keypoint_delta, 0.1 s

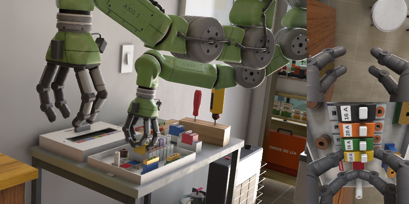R -16 403 1240, -7 99 -8, 80 1 -59, 38, tips 18 -25 146, 18 29 147, -18 5 140, -18 -5 140. L -132 188 718, 0 100 0, 87 0 -50, 39, tips 18 28 146, 18 -27 146, -18 -27 146, -18 28 147. Base. Camera 1313, 2 21 98, 100 -8 0

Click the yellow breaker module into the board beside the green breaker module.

R500500500517500488484499512t500499500i500499500m500499500r500501500 L501500500495500502503500498t500500500i500500500m500500500r500500500 B500500500
